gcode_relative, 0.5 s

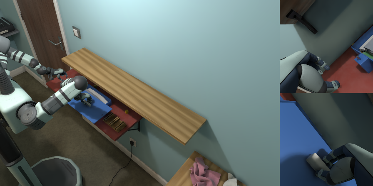R 466 -65 933, 6 -4 -100, 100 6 6, 10, tips 13 26 104, 17 48 105, 4 49 105, -10 49 102. L 493 268 954, 26 -10 -96, -97 -5 -26, 18, tips 13 -18 104, 13 -61 105, 5 -36 62, -8 -34 56. Base. Camera -93 -1135 2116, 53 50 -69, 70 -72 1

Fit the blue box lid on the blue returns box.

T1 G91 G1 X-0.1 Y-0.4 Z0.0 A0.0 B0.0 C0.0 S0.0
T1 M100 (index) -0.7 1.0 1.2
T1 M100 (ring) 0.4 -0.2 -0.2
T2 G91 G1 X-0.1 Y-0.4 Z0.1 A0.0 B0.0 C0.0 S18.0
M100 (base) 6.5 65.1 0.0
